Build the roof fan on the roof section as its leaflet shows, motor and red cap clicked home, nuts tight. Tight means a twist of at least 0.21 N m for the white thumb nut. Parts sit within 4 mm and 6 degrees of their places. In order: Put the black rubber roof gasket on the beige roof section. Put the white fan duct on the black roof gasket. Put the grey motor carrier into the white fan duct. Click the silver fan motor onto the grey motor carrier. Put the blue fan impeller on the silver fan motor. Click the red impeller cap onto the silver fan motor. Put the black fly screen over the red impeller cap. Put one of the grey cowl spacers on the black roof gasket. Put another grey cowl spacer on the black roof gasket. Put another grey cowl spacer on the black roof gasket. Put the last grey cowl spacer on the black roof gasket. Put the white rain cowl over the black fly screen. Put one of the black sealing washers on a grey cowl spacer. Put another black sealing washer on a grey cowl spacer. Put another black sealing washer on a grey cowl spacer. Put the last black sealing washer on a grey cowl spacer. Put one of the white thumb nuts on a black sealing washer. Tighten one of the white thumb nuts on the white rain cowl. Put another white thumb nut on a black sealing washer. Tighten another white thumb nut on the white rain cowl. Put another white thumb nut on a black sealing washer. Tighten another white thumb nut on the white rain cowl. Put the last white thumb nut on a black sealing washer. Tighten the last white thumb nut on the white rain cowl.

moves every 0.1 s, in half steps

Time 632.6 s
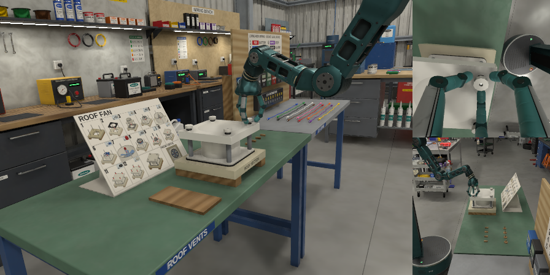C515 R535560534500600500553500415036t500473652i523513652m477513652e589523474

R500502500500540500500t500506498i492495497m508495497
R500500500500584500500t500501500i499500500m501500500
R500500500500604500500t500505498i495497498m506497498
R500500500500608500500t500517493i482490491m519489490
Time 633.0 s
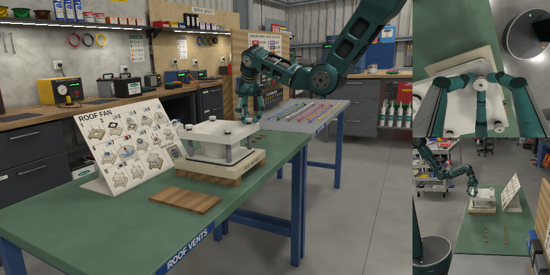C515 R535560534500600500504500400027t500478652i518511652m481511652e584520474

R500500500500608500500t500526487i471483481m531482480
R500498500500608498500t500528484i468481476m534480475
R498498500500608498500
R500498502500602498500t500521489i476486484m526485483
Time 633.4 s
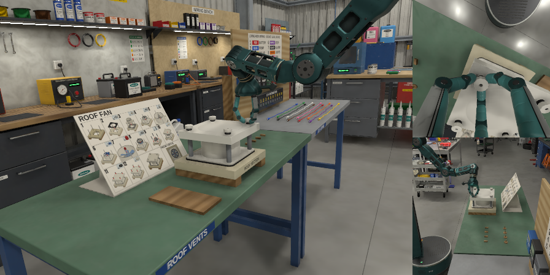C515 R535561533500600500430500429022t500480652i516509651m483510652e574512480

R500498502500566500500t500507497i491495496m509495496
R502498502500520500500t500499500i501500500m499500500
R500498502500462500500t500498500m499501500
R500500500500416500500t500498500i501501500m499501500
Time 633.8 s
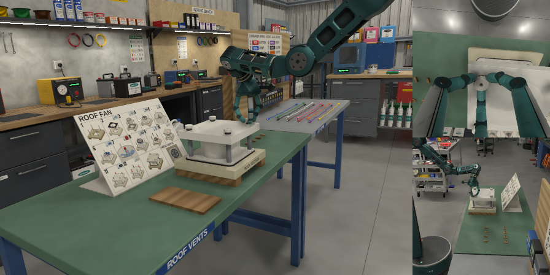C515 R535560534500600500414501448026t500479652i518510652m481511652e572509482

R502500500500396502500t500498500m498501500
R502500500500392502500t500497500i502501500m496502500
R502500500500390500500t500497500i502501499
R500500500500392500500t500498500m498501500
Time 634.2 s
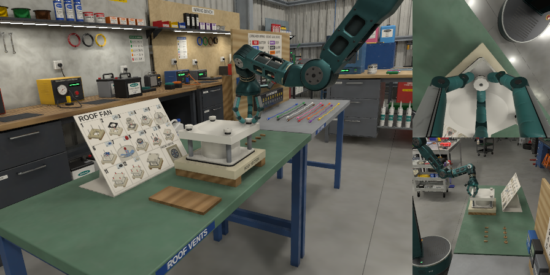C515 R535560534500600500476500403031t500476652i520511652m479512652e582519475

R500500500502392500500t500499500i502501500
R500500500502398502500t500502500i499500501m502499500
R502500500500434502500t500504500i498499501m504498500
R502500500500480500500
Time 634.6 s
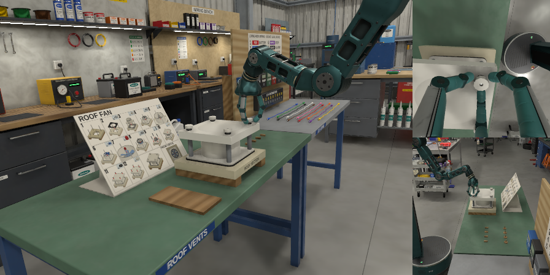C515 R535560534500600500552500415032t500476652i521512652m479512652e589523474

R500502500500538500500t500504500i496498500m504498500
R500502498500584500500t500504500i496498500m499500500
R500500498500604500500t500499500i496498500
R498500500500608500500t500509496i489493494m513492494
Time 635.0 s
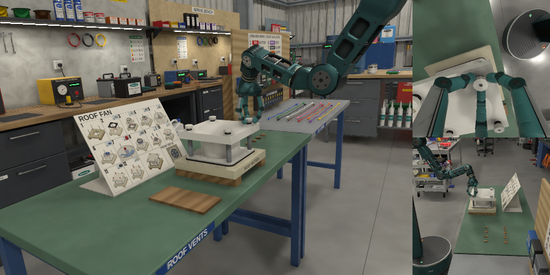C515 R535560534500600500505500400027t500478653i518510653m480512652e584521474

R498500500500608500500t500520490i477487485m526485485
R498498500500608498500t500528484i468481475m534480476
R498498502500610498500i469482476
R500498502500602498500t500520489i476486484m525485484
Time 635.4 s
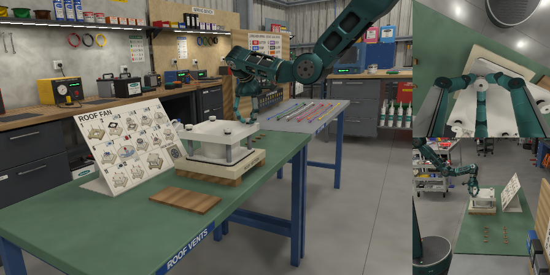C515 R535561534500600500430500429022t500480651i516509651m482510651e574512480

R500496502500566500500t500507497i491495496m509495496
R500496502500522500500t500499500i501500500m499500500
R500498502498464500500t500498500m499501500
R500498500498414500500t500498500i501501500m498501500
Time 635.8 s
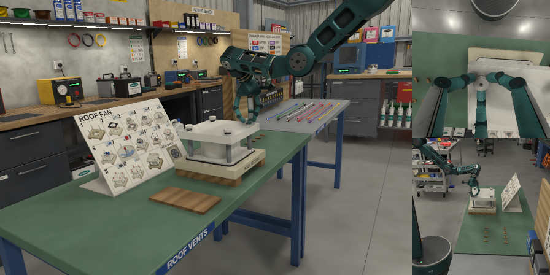C515 R535560534500600500418500442027t500478652i519511652m481511652e572509482

R500500498500394500500t500498500i501500499m498501500
R502500500500392502500t500496500i502501499m497502500
R502500500500392502500i502501499
R502502500502392500500t500498500i503502500
